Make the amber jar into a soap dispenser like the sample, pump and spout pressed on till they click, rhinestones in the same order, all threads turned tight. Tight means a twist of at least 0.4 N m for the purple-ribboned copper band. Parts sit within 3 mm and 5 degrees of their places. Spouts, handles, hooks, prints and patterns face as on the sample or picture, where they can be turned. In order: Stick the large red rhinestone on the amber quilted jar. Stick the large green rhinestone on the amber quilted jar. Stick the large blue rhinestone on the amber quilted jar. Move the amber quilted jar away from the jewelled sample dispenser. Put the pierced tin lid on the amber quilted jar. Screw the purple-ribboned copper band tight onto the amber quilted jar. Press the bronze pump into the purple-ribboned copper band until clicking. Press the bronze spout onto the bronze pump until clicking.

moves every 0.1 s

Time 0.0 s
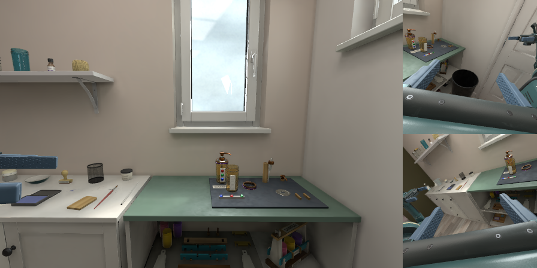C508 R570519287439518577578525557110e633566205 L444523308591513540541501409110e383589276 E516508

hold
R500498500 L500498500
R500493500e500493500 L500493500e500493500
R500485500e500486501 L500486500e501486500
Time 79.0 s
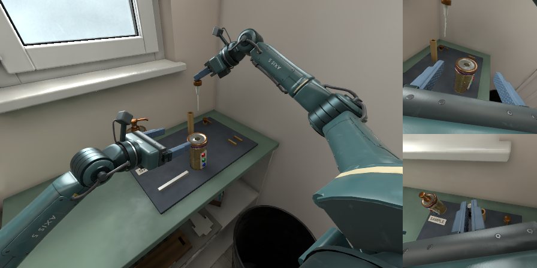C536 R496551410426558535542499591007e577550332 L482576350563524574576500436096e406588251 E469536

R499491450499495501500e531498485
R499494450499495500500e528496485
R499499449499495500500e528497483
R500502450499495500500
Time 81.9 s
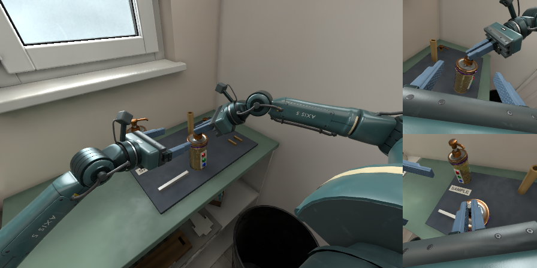C536 R496582368422558525530500595007e603552314 L482576350563524574577500436096e406588251 E469536

hold
hold
R500502499
R500504499499500501500
R500506499
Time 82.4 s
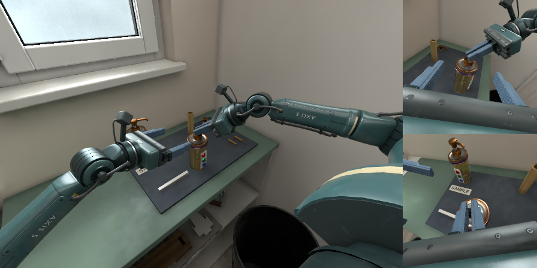C536 R496583368422557525530500595007e603552314 L482576350563524574577500436096e406588251 E469536

R500506500500500500500
R500506500
R500508499
R501510499
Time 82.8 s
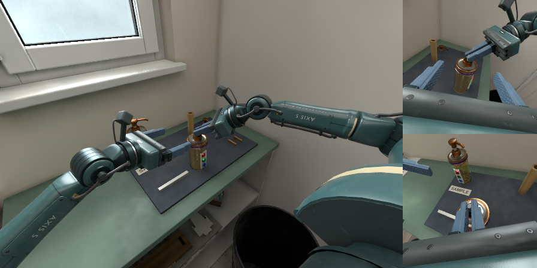C536 R496584369421556526530499595007e603552314 L482576350563524574577500436096e406588251 E469536

R501513499
R500515499
R500517499
R500520499
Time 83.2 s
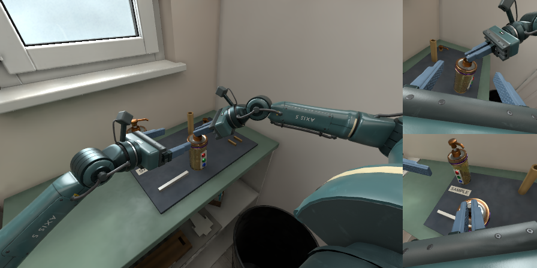C536 R496584369421555526531499595007e603553315 L482576350563524574577500436096e406588252 E469536

R501522499
R501524499
R501526499
R501527498
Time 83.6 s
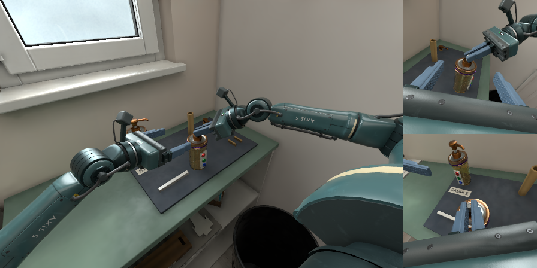C536 R496584370420554526531499595007e603553315 L482575350563524574577500436096e406588252 E469536

hold
R500502503499500500500 L500502503
hold
hold
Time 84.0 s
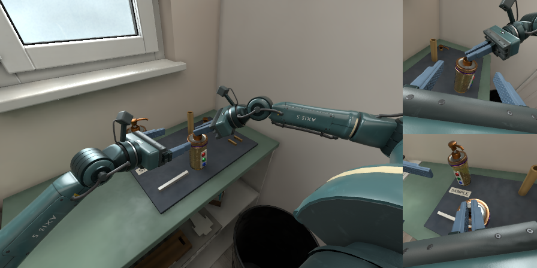C536 R496584369420554526531500595007e603552314 L482576350563524574577500436096e406588251 E469536

hold
hold
hold
R500501500500500500500
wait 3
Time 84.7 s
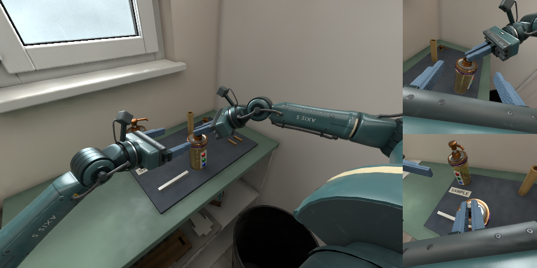C536 R496584369420554526531500595007e603552314 L482576350563524574577500436096e407588251 E469536

R500501501500500500517
hold
hold
hold
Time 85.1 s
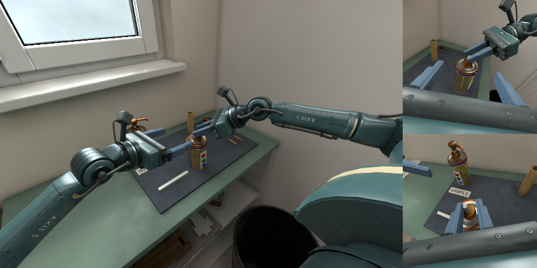C536 R496584369420554526531500595024e603552314 L482576350563524574577500436096e406588251 E469536

R500499500
R500493501
R499488505501501499500
R500485512500504499500
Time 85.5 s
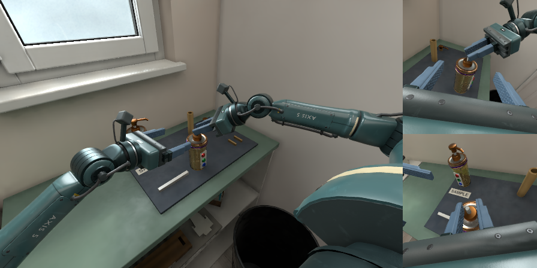C536 R496581370420554527531499595024e603552314 L482576350563524574577500436096e406588251 E469536

R501487520499506499522
R503493531499509499500
R503501539500511498500
R504509544499512498500
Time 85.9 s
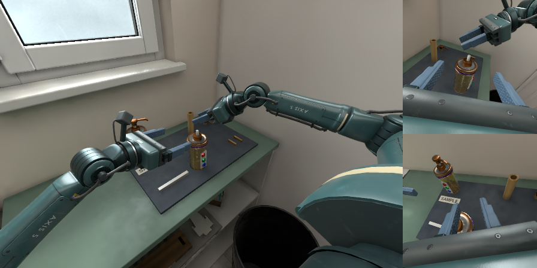C536 R497578382425556536543500590043e599554318 L482576350563524574577500436096e406588251 E469536

R505513546499513498500
R506516547500514499500
R507518546500514499500
R508519545500514499500
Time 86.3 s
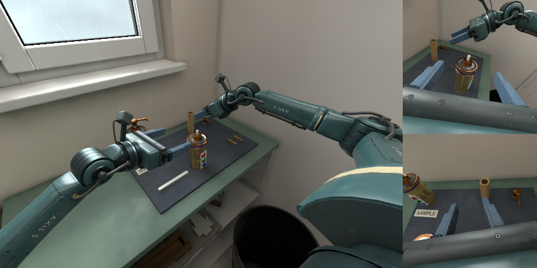C536 R499585402435558548560500580046e590559324 L482576350563524574577500436096e407588251 E469536

R508519545500514499500
R509520544501515499500
R510521544501515500500
R512522542501515500500
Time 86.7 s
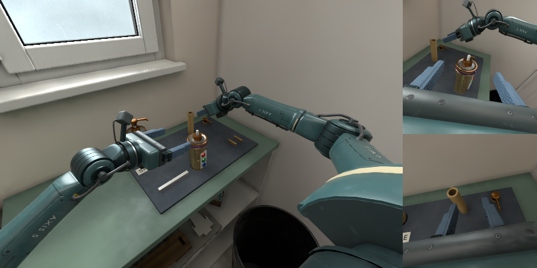C536 R503593421447559561575500566046e580563329 L482576350563524574577500436096e407588251 E469536

R512523539501515500500
R512522534502513500500
R511520527502511500500
R508514518501508500500
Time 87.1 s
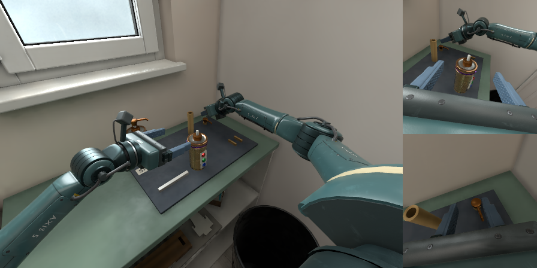C536 R508602436459558571587499550046e569567332 L482576350563524574577500436096e407588251 E469536

R505509511501505500500
R503504505501503500500
R501502501
hold
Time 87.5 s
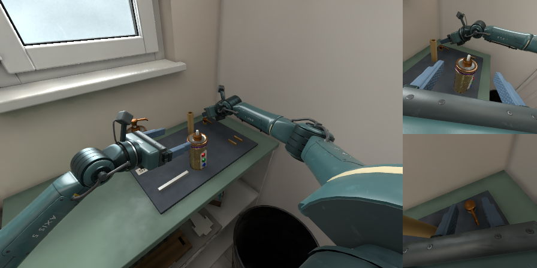C536 R509605439463557573589499546046e566568332 L482576350563524574577500436096e407588251 E469536

hold
R497504504500500500496
R495508508
R493511510499500500500
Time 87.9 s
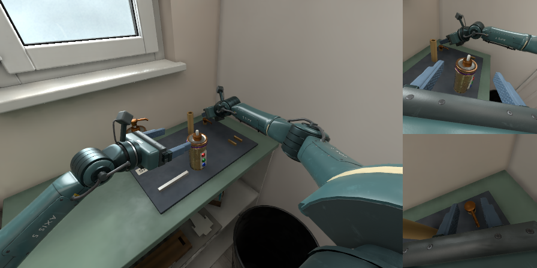C536 R508607440463557573589499546042e563568333 L482576350563524574577500436096e406588251 E469536

R493512510
R493513508
R496514506
R498512504
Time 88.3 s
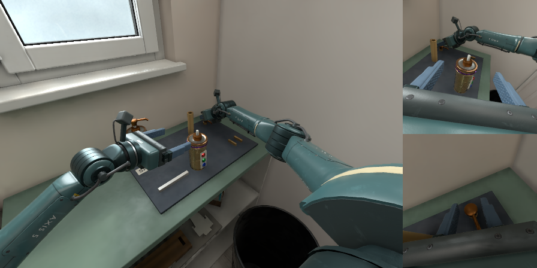C536 R505612444462558573589500546042e553569334 L482576350563524574577500436096e407588251 E469536

R500509501
R500506500
R501504501500501500460
R500503500500501500460
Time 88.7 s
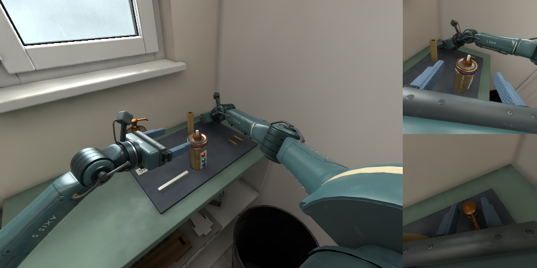C536 R505615444463558573589500546039e551570334 L482576350563524574577500436096e406588251 E469536

R499501500500500500461
R500500500
hold
hold
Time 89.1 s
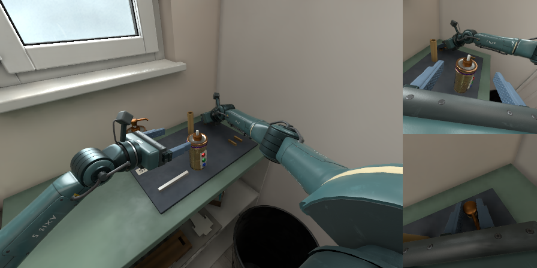C536 R505615444463558573589500546025e550570334 L482576350563524574577500436096e407588251 E469536

R500499500
R499493499500498500500
R498485496499496499500
R496475491498492499500
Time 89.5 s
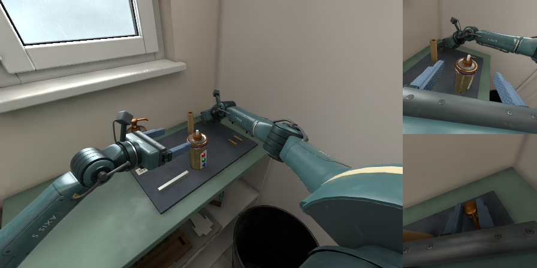C536 R505611443460559571587499549025e553569334 L482576350563524574576500436096e407588251 E469536

R493469485497487498500
R491464478497482497500
R489462470497479497500
R490464463497478498500
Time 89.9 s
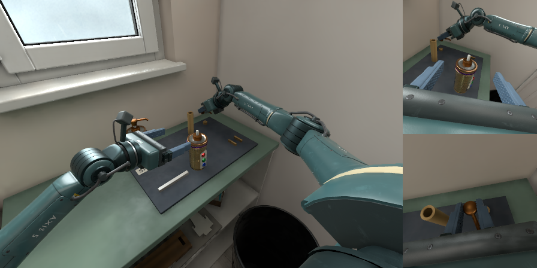C536 R501597434448562558573499568025e563564334 L482576350563524574576500436096e407588251 E469536

R491466459497478498500
R492469455497478499500
R493471452498478500500
R494475451498478501500
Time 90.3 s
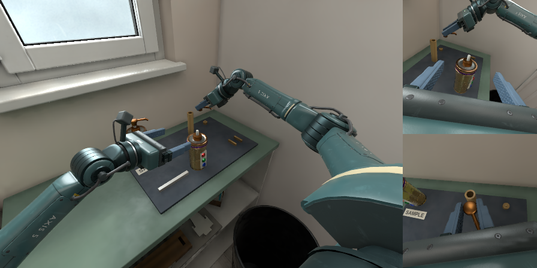C536 R498582412432565534544500590025e574561332 L482576350563524574576500436096e406588251 E469536

R495477449498479501500
R496481447499479502500
R497484446499479503500
R498488446499480503500
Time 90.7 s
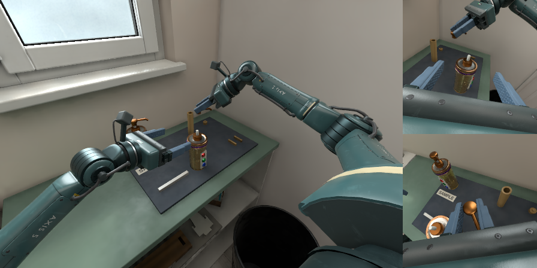C536 R496574390423563511515501599025e584559328 L482576350563524574576500436096e406588251 E469536

R499493447500480504500
R499500452500482505500
R500505461500485504500
R500507473500488503500
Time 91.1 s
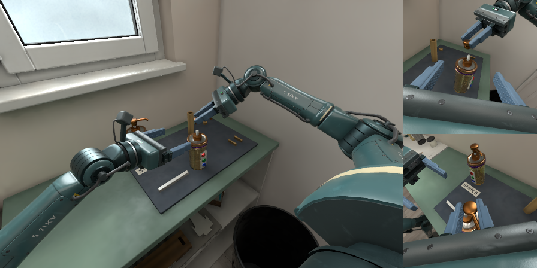C536 R496574371419559493491500600025e591560323 L482576350563524574576500436096e406588251 E469536

R500507483499492502500
R499505492499496501500
hold
R500500500
hold
R500500500
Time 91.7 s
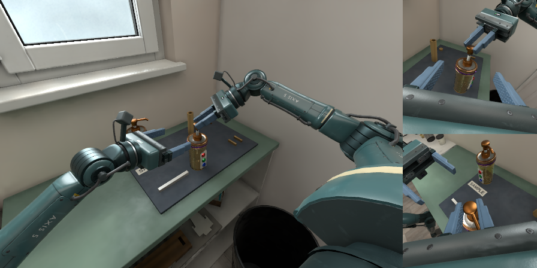C536 R496576368419557488485500599025e592561322 L482576350563524574577500436096e407588251 E469536

R500500500500499500500
R500501500500497500500
R499500500500496500500
R499500500500496500500
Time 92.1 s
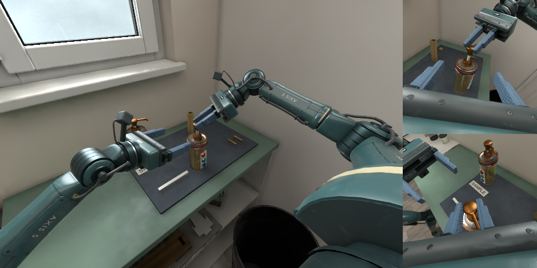C536 R496576368420557484481500598025e591561323 L482576350563524574577500436096e407588251 E469536

hold
R500501500500498500500e500497501
hold
hold
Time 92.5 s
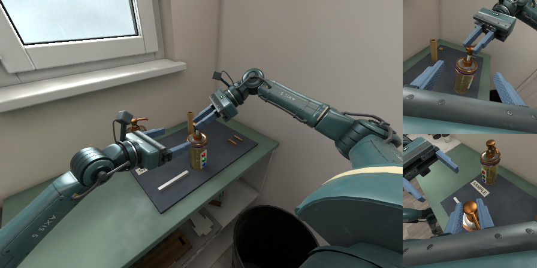C536 R496576368420557482478500598025e590560323 L482576350563524574577500436096e407587251 E469536

hold
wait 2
R500501499
hold
R500501499
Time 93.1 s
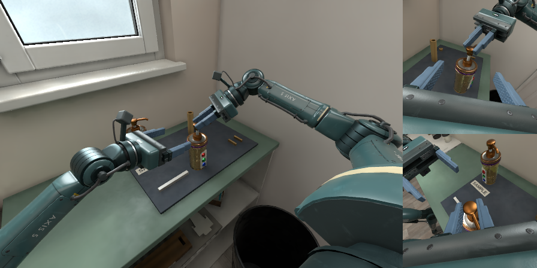C536 R496576367420557482478500598025e590560323 L482575350563524574577500436096e406587251 E469536

R500502500
R500504500
R500505500
R500505500
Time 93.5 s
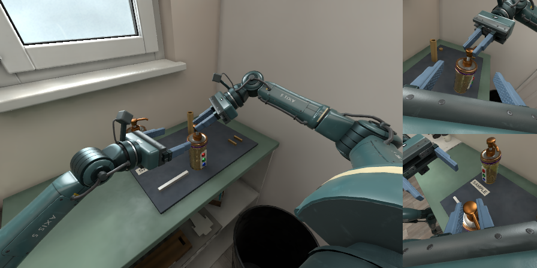C536 R496577367420557482478500598025e591561323 L482575350563524574577500436096e406587251 E469536

R500505500
R500505500
R500504500
hold
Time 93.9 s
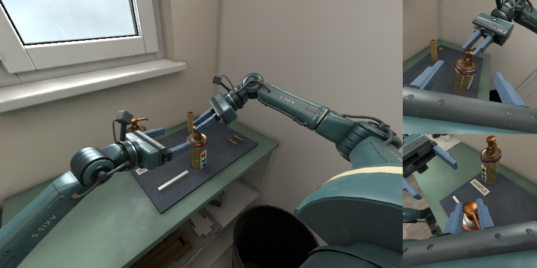C536 R496579367420557482478500598025e591561323 L482575350563524574577500436096e406587251 E469536

R500500500
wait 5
R500501500
R500503500
R500506500
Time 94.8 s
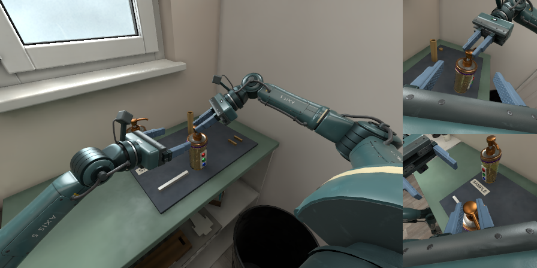C536 R496579367420557482478500598025e591561323 L482575350563524574577500436096e406587251 E469536

R501508500
R501510500
R500513500
R500515500
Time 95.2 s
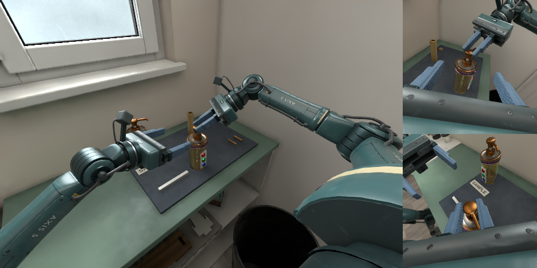C536 R496579368419556483479499598025e591562323 L482575350563524574577500436096e406588251 E469536

R501518499
R501520499
R500522500
R500525500
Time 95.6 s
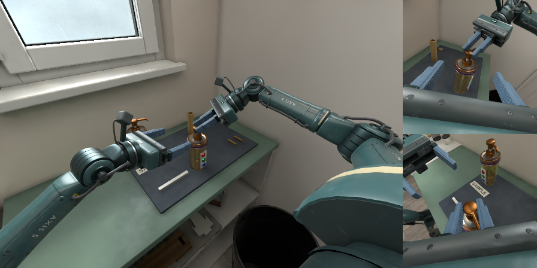C536 R496579368418554483479498598025e591562323 L482575350563524574577500436096e406588252 E469536

R500527499
R501528499
R500502503499500500500
L500502503
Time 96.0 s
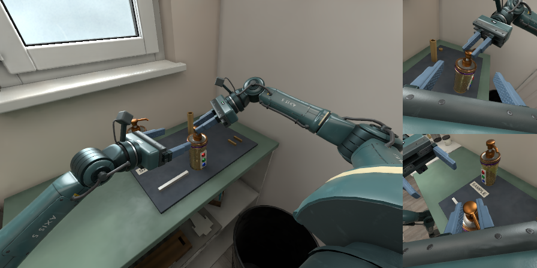C536 R496579368417553483479498598025e592562323 L482575350563524574577500436096e407588252 E469536

hold
hold
hold
hold
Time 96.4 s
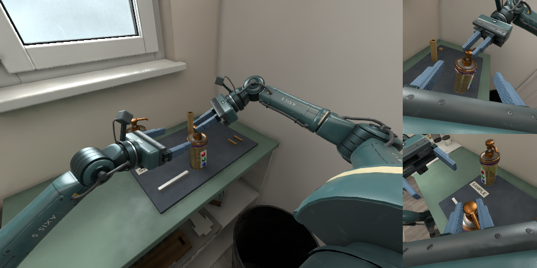C536 R496579368417553483479499598025e591562322 L483575350563524574577500436096e407587251 E469536

R499505500
R499507500
R500507501501502500500
R500507501500504499500
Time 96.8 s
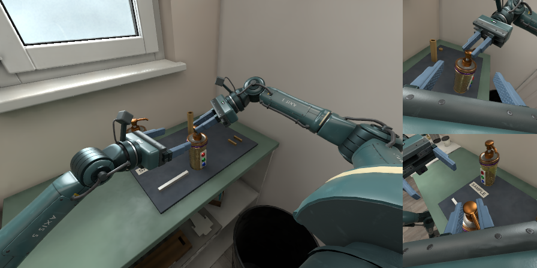C536 R496579368417553484480498598025e592562322 L483575350563524574577500436096e407588251 E469536

R500507501500505499500
R500507502500506499500
hold
hold
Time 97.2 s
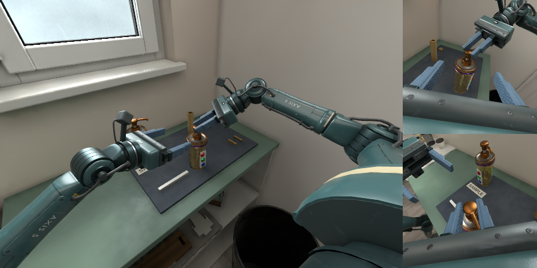C536 R496579368416553489486498599025e594561321 L483575350563524574577500436096e407588251 E469536

R500505501
R500503501
R500502501
R500502500
hold
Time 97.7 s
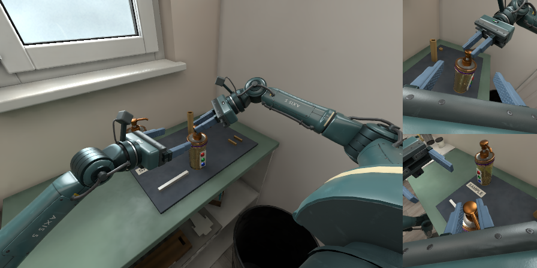C536 R496579368416554490486498599025e594561321 L483576350563524574577500436096e407588251 E469536

hold
R500502500500499500500 L503506505
R500502500500498500500 L507512510
R500502501499497500500 L511517515
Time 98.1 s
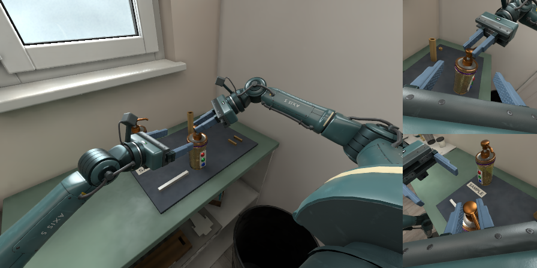C536 R496579368416554488485498599025e594561321 L485579353563524574576500436096e408588252 E469536

R500502500499496500500 L513519518
R500502500500497500500 L514520519
R500502500500497500500 L514520519
L513518518
